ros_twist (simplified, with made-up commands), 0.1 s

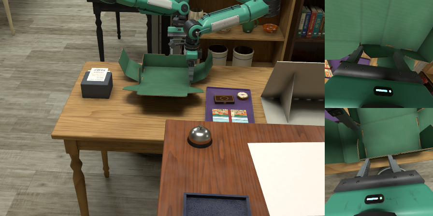R 395 135 80, 49 5 -87, 10 -99 0, 55. L 557 213 68, 3 0 -100, -99 -11 -2, 92. Base. Camera 2074 332 954, -80 -13 -58, -16 99 0

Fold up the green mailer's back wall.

right_twist: {linear: {x: 0.000, y: 0.000, z: 0.000}, angular: {x: 0.00, y: 0.00, z: 0.00}}
right_gripper: {position: 0.055}
left_twist: {linear: {x: -0.085, y: -0.010, z: 0.046}, angular: {x: 0.02, y: -0.02, z: 0.01}}
left_gripper: {position: 0.090}
cmd_vel: {linear: {x: 0.000, y: 0.000}, angular: {z: 0.00}}
